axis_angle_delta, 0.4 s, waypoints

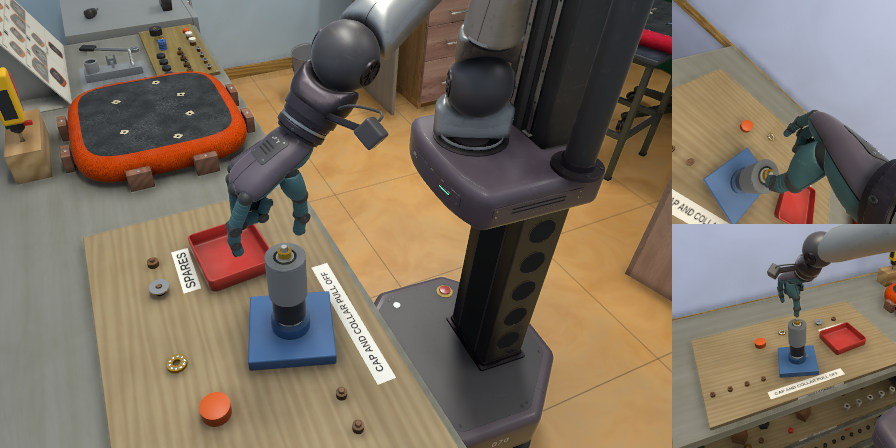R 504 245 1016, 3 0 -100, 98 18 3, 46, tips 15 5 125, 15 88 125, 6 43 74, -10 40 66, -22 39 60. Camera 596 759 1478, -25 -72 -65, -94 34 0

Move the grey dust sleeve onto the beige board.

position: -2.3 -1.7 -1.4; rotation: 0.24 0.52 0.82 0.6; thumb: 0.0 0.0 0.0; index: 0.0 0.0 0.0; middle: 0.0 0.0 -0.1; ring: 0.0 0.0 0.0; little: 0.0 0.0 0.0
